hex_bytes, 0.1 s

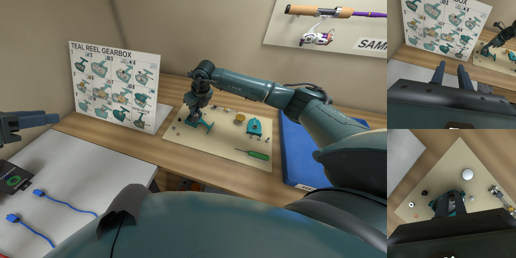R 5 436 489, -15 97 20, 78 -1 62, 15. L -340 233 242, 22 57 79, 96 0 -27, 30. Base. Head -20 49. Camera 475, 0 75 66, 100 0 0

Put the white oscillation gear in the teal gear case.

80F8017C0800800800C33800800800800800800B97800800800800800
